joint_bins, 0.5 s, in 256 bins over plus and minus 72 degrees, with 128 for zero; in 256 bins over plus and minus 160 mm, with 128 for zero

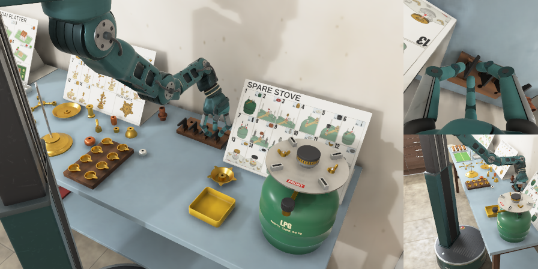R joints -41 37 46 -40 -87 -83, 488 267 68, -1 0 -100, -62 79 0, 25, tips 0 -21 152, 18 11 152, -18 10 152. Torso joints 743. Base. Camera 36 -788 928, 28 74 -61, 94 -35 0

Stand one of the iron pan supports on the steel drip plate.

128 128 128 128 128 128 26 128 134 128 125 126 128 132 126 128 128 128 128 128
